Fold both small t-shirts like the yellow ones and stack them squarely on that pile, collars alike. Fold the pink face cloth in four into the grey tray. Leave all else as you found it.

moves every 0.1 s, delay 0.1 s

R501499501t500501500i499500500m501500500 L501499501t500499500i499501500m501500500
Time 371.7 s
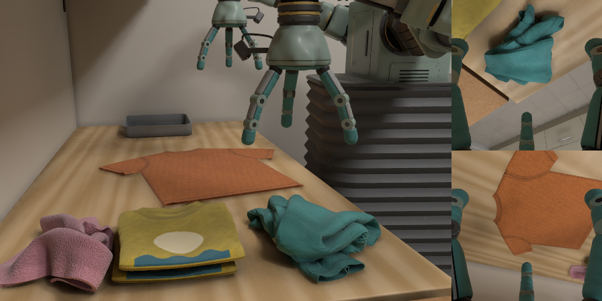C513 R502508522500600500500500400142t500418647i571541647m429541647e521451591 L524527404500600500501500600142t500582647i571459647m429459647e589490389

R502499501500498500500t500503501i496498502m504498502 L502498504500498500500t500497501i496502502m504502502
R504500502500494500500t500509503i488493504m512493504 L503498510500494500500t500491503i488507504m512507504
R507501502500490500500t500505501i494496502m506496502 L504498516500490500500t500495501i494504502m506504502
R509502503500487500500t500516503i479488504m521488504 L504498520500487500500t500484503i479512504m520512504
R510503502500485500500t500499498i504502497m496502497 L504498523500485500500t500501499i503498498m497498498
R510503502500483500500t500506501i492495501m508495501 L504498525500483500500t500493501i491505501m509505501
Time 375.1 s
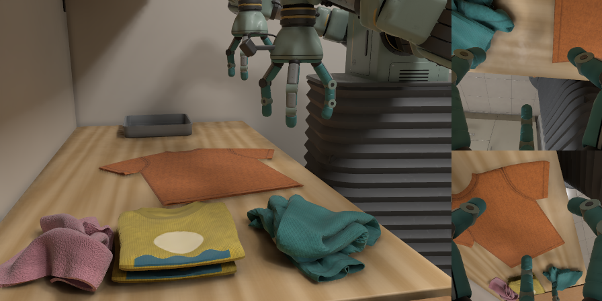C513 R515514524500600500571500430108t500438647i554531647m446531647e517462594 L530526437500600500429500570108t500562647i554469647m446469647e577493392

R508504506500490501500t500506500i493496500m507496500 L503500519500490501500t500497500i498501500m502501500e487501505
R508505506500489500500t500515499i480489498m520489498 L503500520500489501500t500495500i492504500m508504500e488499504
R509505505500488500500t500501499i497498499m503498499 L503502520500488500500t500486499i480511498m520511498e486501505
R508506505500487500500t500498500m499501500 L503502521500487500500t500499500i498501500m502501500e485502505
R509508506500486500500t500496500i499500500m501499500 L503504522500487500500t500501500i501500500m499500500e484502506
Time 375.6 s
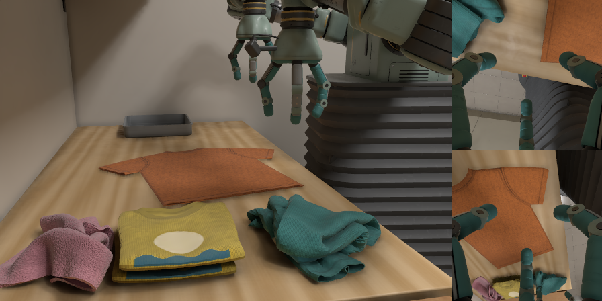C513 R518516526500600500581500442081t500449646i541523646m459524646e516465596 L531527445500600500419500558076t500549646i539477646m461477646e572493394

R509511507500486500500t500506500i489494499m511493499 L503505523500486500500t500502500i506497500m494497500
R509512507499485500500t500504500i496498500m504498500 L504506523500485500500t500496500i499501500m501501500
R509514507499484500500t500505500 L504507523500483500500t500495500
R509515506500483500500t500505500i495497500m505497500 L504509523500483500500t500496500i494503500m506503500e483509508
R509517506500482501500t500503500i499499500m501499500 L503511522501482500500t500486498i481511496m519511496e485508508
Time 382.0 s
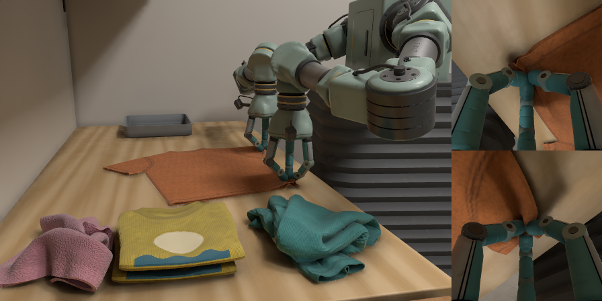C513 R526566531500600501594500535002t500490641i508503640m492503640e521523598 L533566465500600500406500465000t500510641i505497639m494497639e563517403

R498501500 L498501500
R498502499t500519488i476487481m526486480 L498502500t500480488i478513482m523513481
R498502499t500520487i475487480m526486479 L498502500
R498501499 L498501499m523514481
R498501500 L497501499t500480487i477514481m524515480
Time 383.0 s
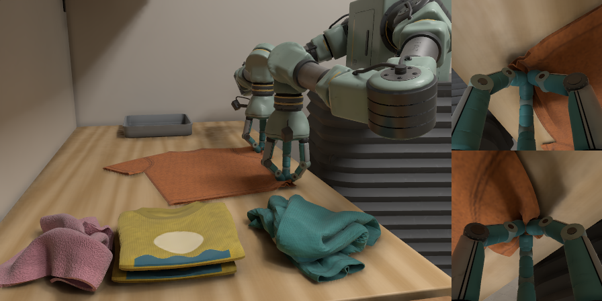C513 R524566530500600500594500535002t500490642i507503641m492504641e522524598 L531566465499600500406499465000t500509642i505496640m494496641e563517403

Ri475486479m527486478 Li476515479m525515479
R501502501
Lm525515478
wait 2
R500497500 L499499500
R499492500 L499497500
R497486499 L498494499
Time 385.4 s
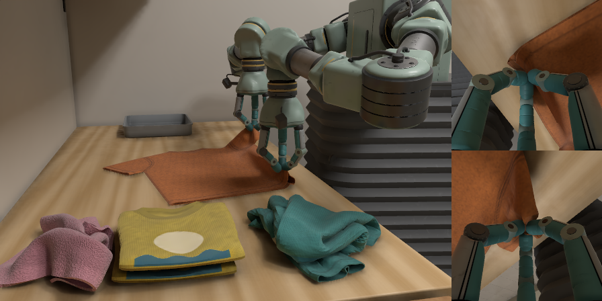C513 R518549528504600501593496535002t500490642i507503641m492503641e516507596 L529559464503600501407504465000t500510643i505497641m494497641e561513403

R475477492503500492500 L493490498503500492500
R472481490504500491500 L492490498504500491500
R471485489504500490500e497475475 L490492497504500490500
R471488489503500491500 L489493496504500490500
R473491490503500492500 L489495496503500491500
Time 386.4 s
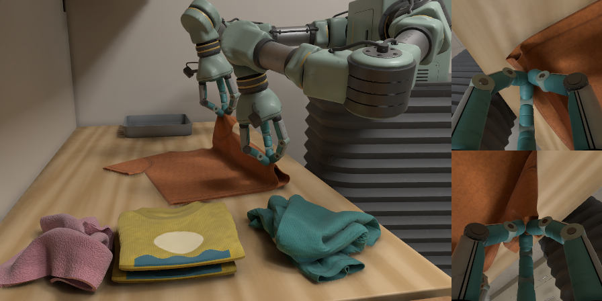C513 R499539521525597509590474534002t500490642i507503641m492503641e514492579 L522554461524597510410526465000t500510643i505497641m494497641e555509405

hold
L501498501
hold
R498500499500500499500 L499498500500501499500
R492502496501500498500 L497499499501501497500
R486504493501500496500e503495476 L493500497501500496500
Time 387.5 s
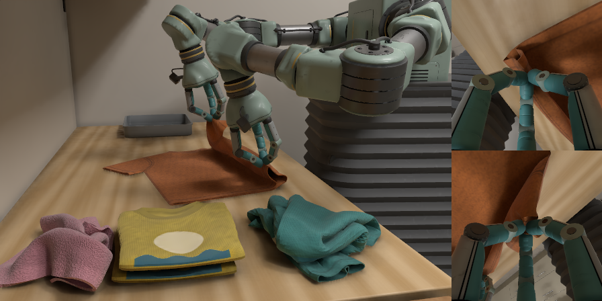C513 R491541517532594511588466533002t500490642i507503641m492503641e516490566 L518555459531594512412533467000t500510643i505497641m494497641e552508407

R491507496502500497500 L492501497502501495500
L493501498502500495500
R502501503501500500500 L495501499501500496500
hold
L499499501
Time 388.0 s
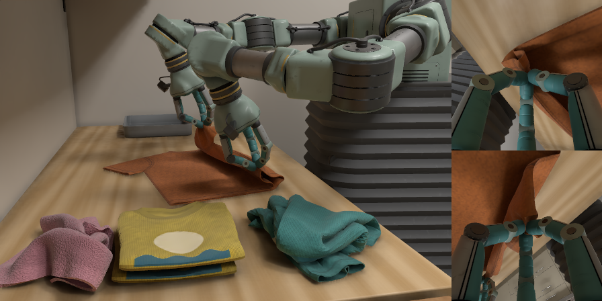C513 R486545515537592513586461533002t500490642i507503641m492503641e522490548 L514556458539591515415542468000t500510643i505497641m494497641e549508409

hold
hold
hold
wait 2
R504498503
R504498504
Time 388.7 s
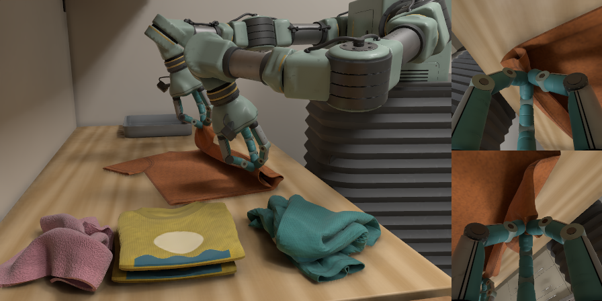C513 R485545515536592514586461533002t500490642i507503641m492503641e523490547 L514556458540591514415542468000t500510643i505497641m494497641e549507410

R504498505 L501499503 B500502500
R503498507 L501499505 B499504500
R503499508 L500499507 B499505500
R502499509 L500499507 B499506500
R502498512 L499498510 B499508500
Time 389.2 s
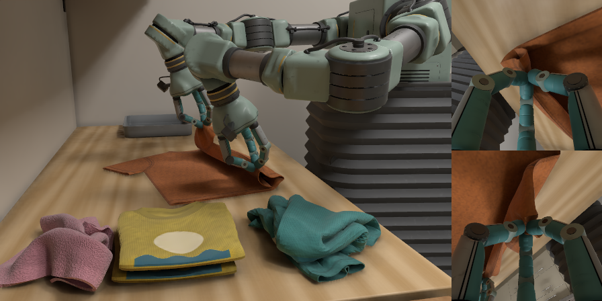C513 R486545515536592514586461532002t500490642i507503641m492503641e522490549 L514556457540591514415542468000t500510643i505497641m494497641e548508409

R501498514 L499498512 B498510500
R501498515 L499498513 B498511500
R501499516 L499498515 B498512500
R501499517 L498499516 B498513500
R500499519 L498499518 B498514500
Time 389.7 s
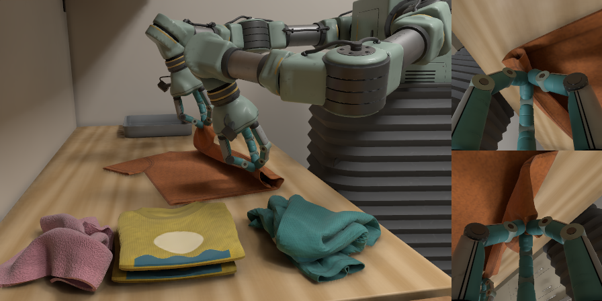C513 R486545515536592514586461532002t500490642i507503641m492503641e519491552 L514556457540591514415542468000t500510643i505497641m494497641e547509406

R499498520 L498499519 B498515500
R499498520 L498498520 B498516500
R499498521 L498498520 B497516500
R499498521 L497498521 B497517500
R498498522 L498498521 B497517500
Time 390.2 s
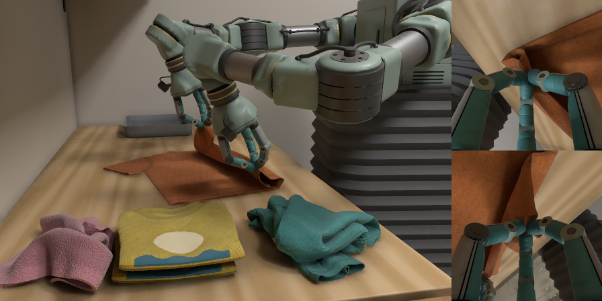C513 R486545514536592514586461533002t500490642i507503641m492503641e518492554 L514556457540591514415542468000t500510643i505497641m494497641e544511403

R498498522 L497499522 B497517500
R498499522 L497499521 B497517500
R498499523 L497499522 B497518500
R498499522 L498498521 B497518500
R498498521 L498499521 B498517500
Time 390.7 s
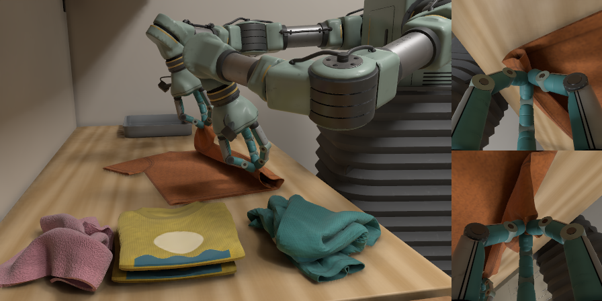C513 R486545514536592513586461532002t500490642i507503641m492503641e518492554 L514556457540591514415542468000t500510643i505497641m494497641e541512400

R499498520 L498498520e489507517 B498516501
R498498521 L497499520 B498515501
R498499520 L498499519 B497514500
R499498518 L499498518 B498514499
R499498516 L499498517 B498513500
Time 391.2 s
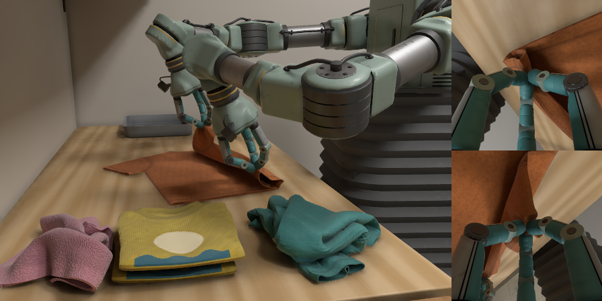C513 R486545515536592514586461533002t500490642i507503641m492503641e518493553 L514556457540591514415542468000t500510643i505497641m494497641e538515398

R499499515 L498498515 B498512500
R499499513 L498499513 B498510500
R500499513 L499498512 B499509500
R500498511 L500499510 B499507500
R500499509 L500499509 B499506500
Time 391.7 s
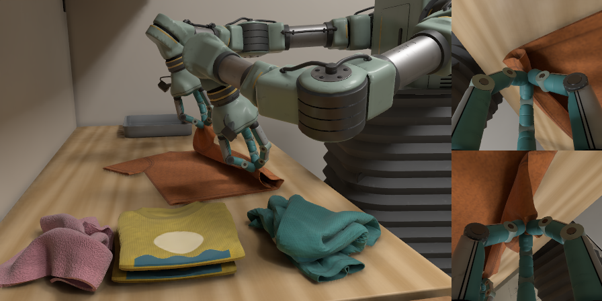C513 R486545515536592513586461532002t500490642i507503641m492503641e519493552 L514556457540591514415542468000t500510643i505497641m494497641e536515396

R501498506 L500499507 B499504500
R501498505 B499503500
R501498504 L500498503
R501499505 L500498504500501500500 B500500501
R502499506500501500500 L500499505 B500500503
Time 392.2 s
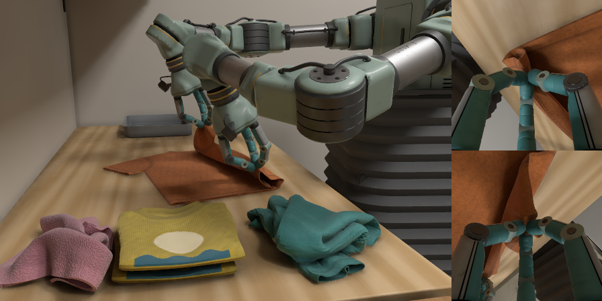C513 R486544515536592514586461533002t500490642i507503641m492503641e520492552 L514556457540591514415542468000t500510643i505497641m494497641e536516396

R502499507 L500499506 B500500505
R503499508500502500500 L499499507500502500500 B500500507
R503498510500502500500 L499499508 B500500509
R503498513500503500500 L498499510500503500500 B500500511
R503499516500503500500 L497499512500503500500 B500500512
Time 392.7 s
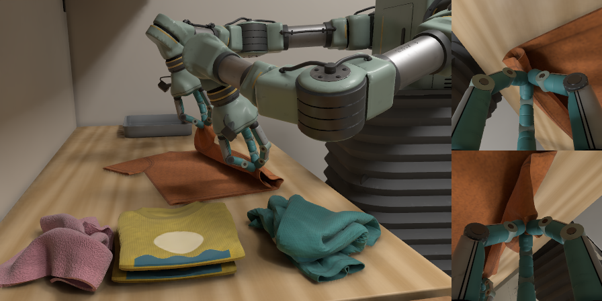C513 R486545515536592514586461533002t500490642i507503641m492503641e519493553 L514556457540590515415543468000t500510643i505497641m494497641e536515397

R504499517500503500500 L496498514500503500500 B500500514
R504499519500504500500 L496498516500504500500 B500500516
R505498520500504500500 L495498516500504500500 B500500518
R505498522500505500500 L495499517500505501500 B500500520
R505498524500505500500 L495499519500505501500 B500500521
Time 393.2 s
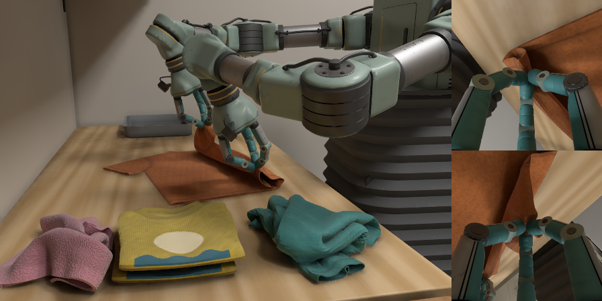C513 R486545515536592514586461533002t500490642i507503641m492503641e515492556 L514556457540590515416543468000t500510643i505497641m494497641e538514398

R505499525500505500500 L495499520500505501500 B500500522
R505499527500505500500 L494498521500505500500 B500500522
R505499528500506500500 L493498522500506500500 B500500524
R505499529500506500500 L493498523500506500500 B500500525
R506499529500506500500 L493499523500506500500 B500500525
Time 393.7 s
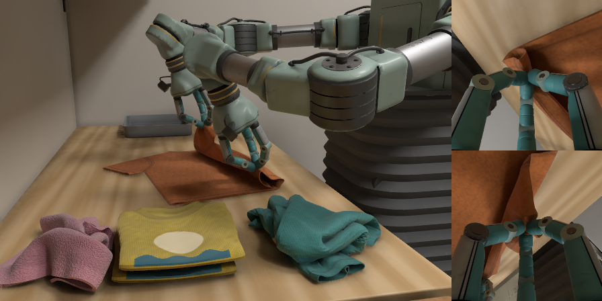C513 R486545514536592514586461533002t500490642i507503641m492503641e512492559 L514556457540591515416543467000t500510643i505497641m494497641e541512399

R506499529500506500500 L493499523500506500500 B500500525
R506498529500506499500 L493499523500506500500 B500500525
R506498529500506499500 L494499523500506501500 B500500526
R506498529500506500500 L494498523500506501500e488499526 B500500525
R506498529500506500500 L494499523500506500500 B500500525
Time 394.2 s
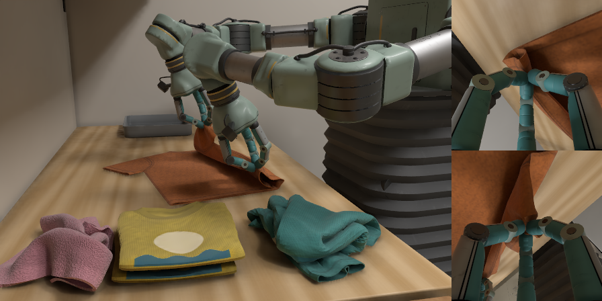C513 R486545514537592514586461534002t500490642i507503641m492503641e508492562 L514556457540591515416542467000t500510643i505497641m494497641e543510402

R505499528500506500500 L494499523500506500500 B500500524
R505499527500506500500 L493499522500506500500 B500500524
R505499526500506500500 L494499521500506501500 B500500523
R505498525500506500500 L494498520500505500500 B500500522
R505498524500505500500 L495498519500505500500 B500500521
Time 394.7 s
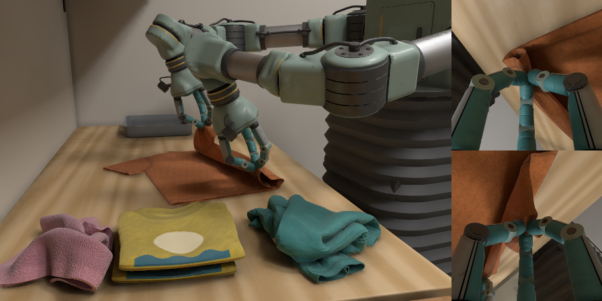C513 R486545515536592514586461533002t500490642i507503641m492503641e505492564 L514556457540591514415542468000t500510643i505497641m494497641e547509406

R505498522500505500500 L495498517500505500500 B500500520
R504498521500504500500 L496499516501505501500 B500500518
R504498519500504500500 L496499514501504501500 B500500516
R504499517500504500500 L497499513500503500500 B500500514
R504499515 L497499512500503500500 B500500513
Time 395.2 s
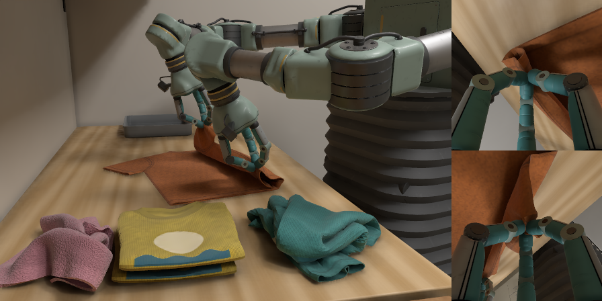C513 R486545515536592513586461533002t500490642i507503641m492503641e503492566 L514556457540591515415542468000t500510643i505497641m494497641e549507409

R503499513501503500500 L498499510500503500500 B500500511
R503498510 L498498508 B500500509
R503498508500502500500 L499498506 B500500507
R502498506 L500498505500501500500 B500500505
R502498504500501500500 L500499503 B500500503
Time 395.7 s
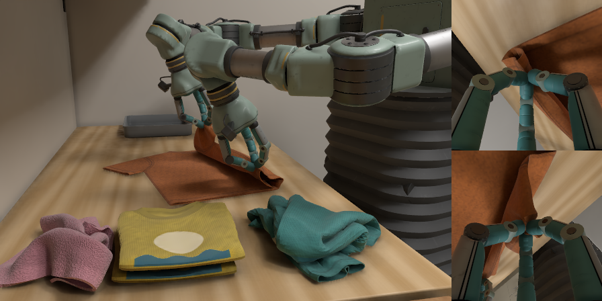C513 R486545515537592514586461533002t500490642i507503641m492503641e502492567 L514556458540590515416543468000t500510643i505497641m494497641e550506411

hold
L501499500
hold
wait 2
R498502498501500499500 L499499498
R494507496501500498500 L497500497
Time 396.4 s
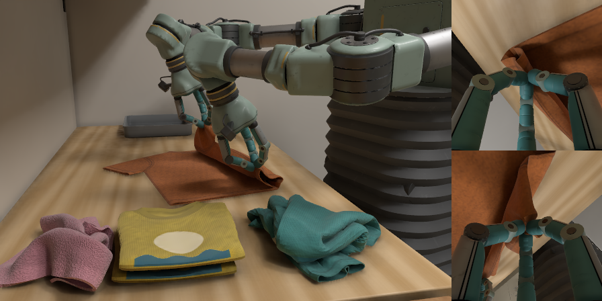C513 R486545516537592514586461533002t500490642i507503641m492503641e502492568 L514556458540590515415543468000t500510643i505497641m494497641e550505412

R491511494502500497500e495502481 L494501496
R489514493502500496500e495504478 L493502496
R488516493502500495500e495506475 L493502495500500501500
R488518493502500495500 L493503495
R489519494502500495500 L492505495501500500500
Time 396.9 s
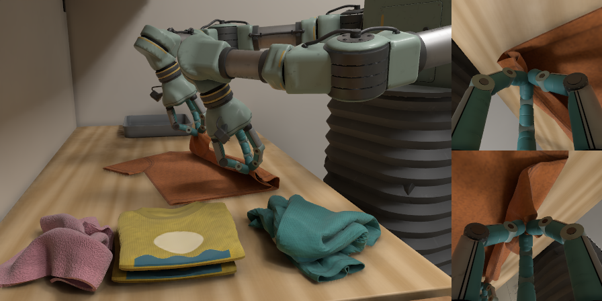C513 R482550514542589516584455532002t500490642i507503641m492503641e500493561 L511557456540591515415543468000t500510643i505497641m494497641e549504413

R490519494502500496500 L492506496
R492517496502500496500 L493506496501500499500
R494516497502500497500 L495506497500500499500
R496513497501500497500 L496507497500500498500
R498511498501500498500 L497506498
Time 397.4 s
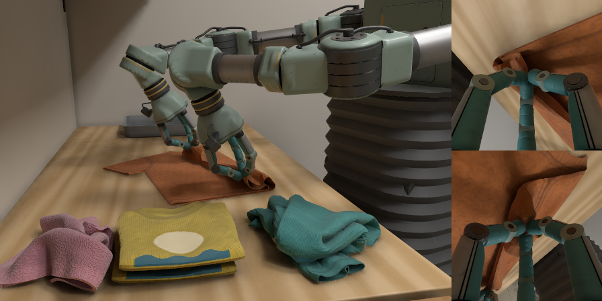C513 R477558512548586518580449530002t500490642i507503641m492503641e499498552 L507560455541590516416544468000t500510643i505497641m494497641e548504417

hold
R501502499
L502499499
hold
hold
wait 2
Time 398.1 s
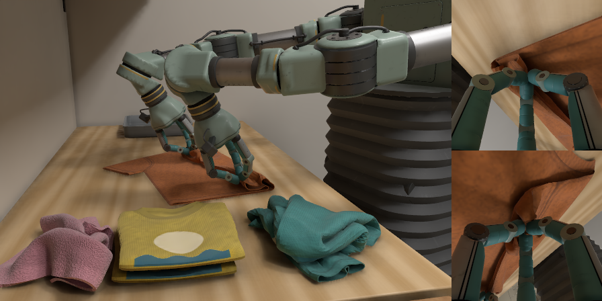C513 R477561511549585519580447530002t500490642i507503641m492503641e499500549 L506562454542589516417545468000t500510643i505497641m494497641e547504420

hold
R502498499 L504499499
R502498498 L504499498
hold
L503499499501500500500
R502498500
L502499500
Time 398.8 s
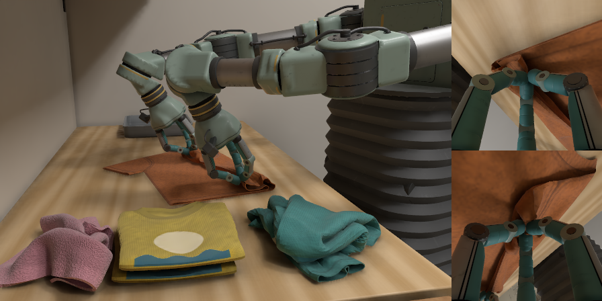C513 R477561511549585519580447530002t500490642i507503641m492503641e499500548 L506562454542589516417545468000t500510643i505497641m494497641e548504419

hold
R501498500 L501498499
R499498499 L499498498
R496498499 L496499497
R495498498 L494499497
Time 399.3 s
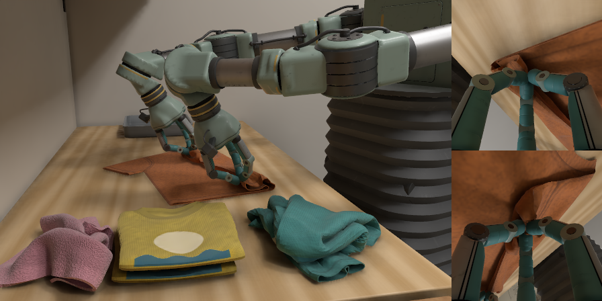C513 R477561511549585519580447530002t500490642i507503641m492503641e499500548 L506562454542589516417545468000t500510643i505497641m494497641e547504419

R495499499 L494499497
hold
hold
R501498500
hold
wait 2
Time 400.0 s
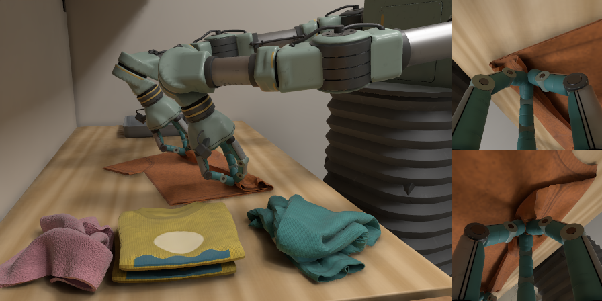C513 R474561511549585519580447530002t500490642i507503641m492503641e498500546 L503562453542589516417545469000t500510643i505497641m494497641e546503423

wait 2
R501498499 L502499499
L501498499
R500498499t500520487i475487480m526486479 L500498499t500479486i477514480m524514479
R499498499t500519488i477488481m525487480 L500498499t500484491i483510487m518511487
R498498498t500518489i477488483m524488482 L499498498t500486493i485509490m515509490
R498497498t500513492i483491488m519491487 L499498498t500491495i490506493m511506493
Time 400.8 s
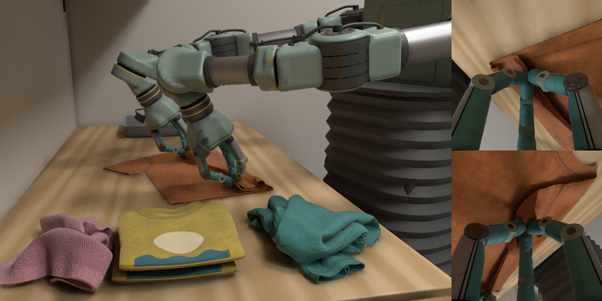C513 R474561510549585519580447530002t500490642i507503641m492503642e498500545 L503562453542589516417545468000t500510643i505497641m494497641e546502425

R498497497t500501500i497499499m504499499 L499497497t500501500i501500501m499500501
R497497497t500491503i509506504m492506504 L499497498t500510502i511494504m489494504
R496497497t500489504i511508505m489508505 L498496498499500501500t500509503i512493505m489493505
R495496497499500503500t500487503i514510505m487509504 L497495498499500502500t500511503i513492504m488492504
R493495497498499505500t500494501i507505502m493505502 L497494497498500504500t500505501i507496502m494496502
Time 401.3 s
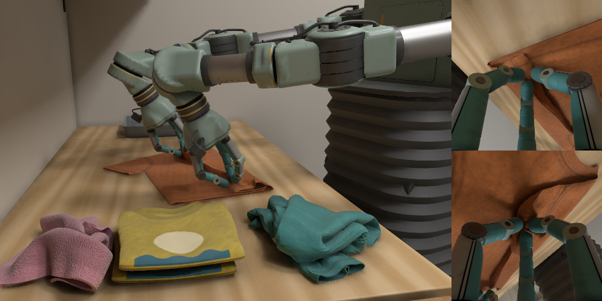C513 R472560509549585518579447530015t500483645i513507644m487507645e498500542 L501561452542589516417545468015t500517645i513493645m487493645e545501428

R492493496498499506500t500497500i504502500m496502500 L497492497498500504500t500505500i505497500m495497500
R490491495498499506500t500498500i502501500m498501500 L496490496498500505500t500502500
R489489494498500507500 L495487496498500505500t500503500i503498500m497499500
R488488494497500508500 L494486495498500506500m498499500
R487486494496500510500 L493485495497500507500
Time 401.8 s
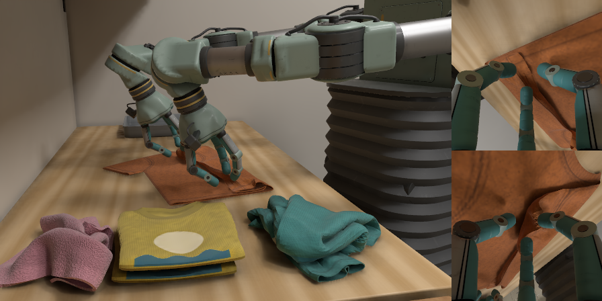C513 R467558508543589517583454532033t500475647i521512647m479512647e498499541 L497558451537592514414540467032t500524647i521488646m479488647e545498427

R486484494495500511500 L492484495497500509500
R486481493495500513500 L492482495496500511500
R485479493495500513500 L491480494496500512500
R484477492495500513500 L490477493495500512500
R483475492494500513500 L489476493496500511500
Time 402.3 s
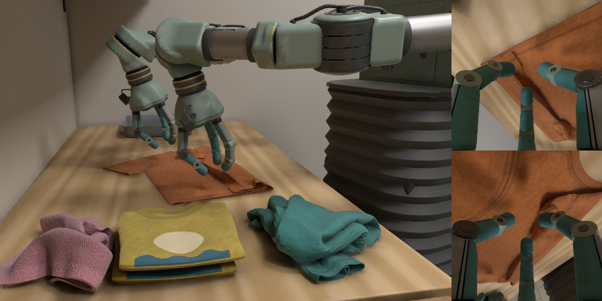C513 R460552505528595511589470534034t500475647i522513647m478512647e498496545 L493552449525596509410526466035t500525647i522487646m478487647e546495421

R482474492494500513500 L488474493496500511500
R482473492495500513500 L488474493496500511500
R487479494496500510500 L491480494
R494487496 L496488497498500504500
hold
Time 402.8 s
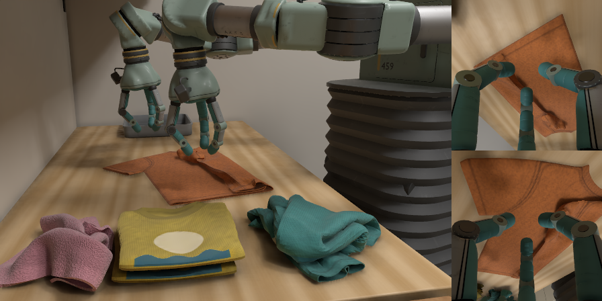C513 R452542502510599504593489536034t500475647i522513647m478512647e498492547 L487542446509600503407510465035t500525647i522487646m478487647e547489417

hold
hold
hold
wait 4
R514499503500500501500
R527499507
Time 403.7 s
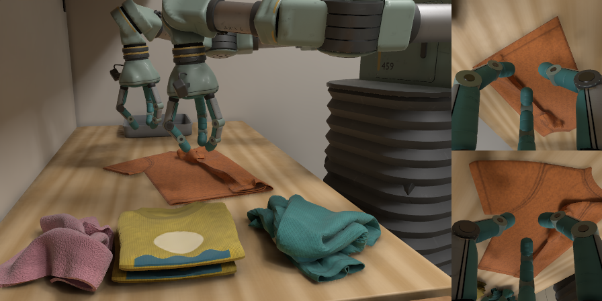C513 R451542501508600503593491536034t500475647i522513647m478512647e498492547 L486541446508600503407509465035t500525647i522487646m478487647e546488417

R539500512500500502500
R544501514499500502500
R549504515499501503500
R552507515499500503500
R554510515499500503500 L502499499
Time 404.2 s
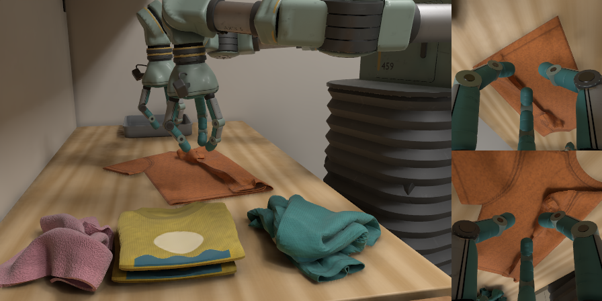C513 R465543505505600502593495536034t500475647i522513647m478512647e500493563 L486541446508600503407509465035t500525647i522487646m478487647e546488417

R553513515499500502500
R550515514499500502500
R545518513499500502500
R538523510
R532527508
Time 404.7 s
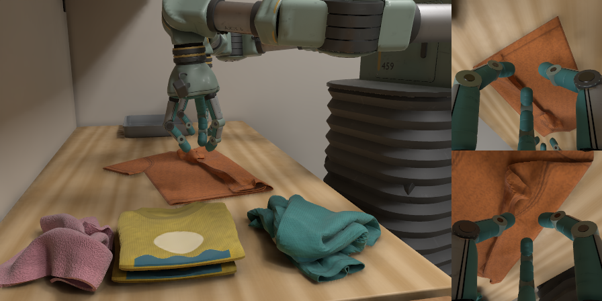C513 R486549511500600501593499536034t500475647i522513647m478512647e506496578 L486542445508600503407509465035t500525647i522487646m478487647e546488417

R526529506
R521527505
R513519503
R507509501
hold
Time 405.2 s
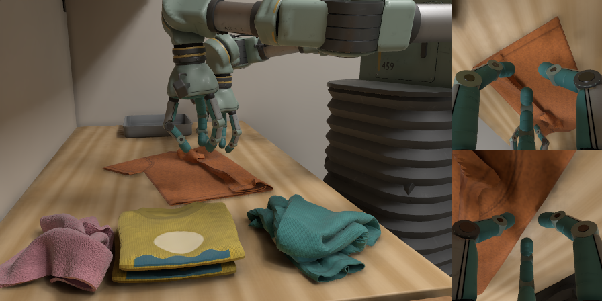C513 R497560514500600501593500536034t500475647i522513647m478512647e510503582 L486542445509600503407509465035t500525647i522487646m478487647e546489417

hold
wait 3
R500498500
hold
hold
hold
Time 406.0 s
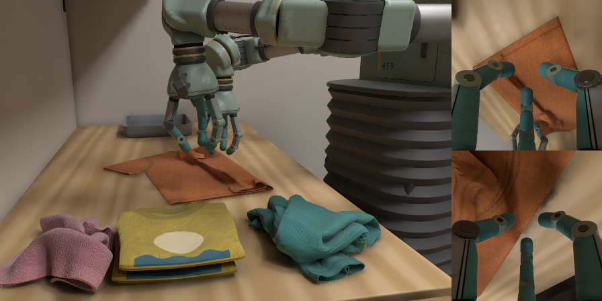C513 R497561514500600501593500536034t500475647i522513647m478512647e510503582 L486542445508600503407509465035t500525647i522487646m478487647e546488417

R495499497
R489499494
R483499492
R481499491
R479499490
R478499490
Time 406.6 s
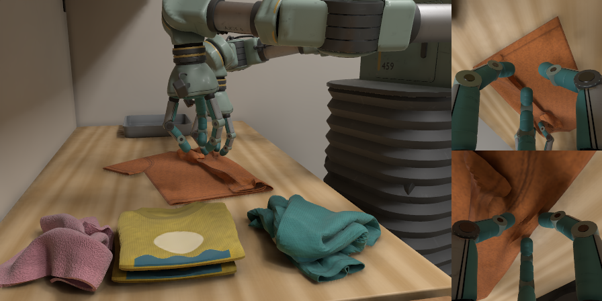C513 R492561512500600501593499536034t500475647i522513647m478512647e508504580 L486542445508600503407509465035t500525647i522487646m478487647e546488417

R476499490
R475499489
R474499489
R475499488
R476499489
